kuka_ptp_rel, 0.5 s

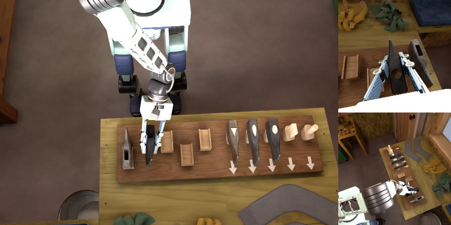R joints 21 47 32 134 -143 54 -52, 546 -11 121, 69 -21 -69, 0 -96 29, 30. Torso joints 435. Base. Camera 844 41 1262, -35 2 -94, 6 100 0

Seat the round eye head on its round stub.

PTP_REL {A1 3.67, A2 -3.90, A3 1.78, A4 1.32, A5 -1.45, A6 -5.01, A7 1.79}
GRIP(0.0)
